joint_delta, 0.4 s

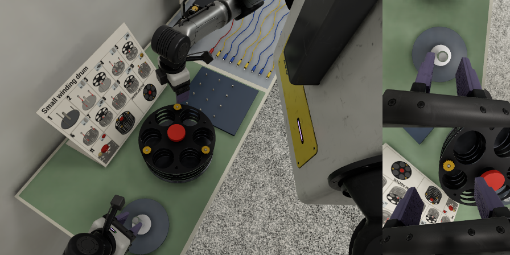R joints 7 45 -36 133 41 -104 24, 303 -240 251, 0 0 -100, -51 86 0, 80. L joints 27 32 -49 89 76 -84 91, 413 144 166, -33 -47 -82, -82 57 0, 36. Torso joints 563. Base. Camera 243 226 880, 1 -46 -89, -100 -1 -1

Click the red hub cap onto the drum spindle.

R481549538502539529481500 L500500500500500500500500 B500500500
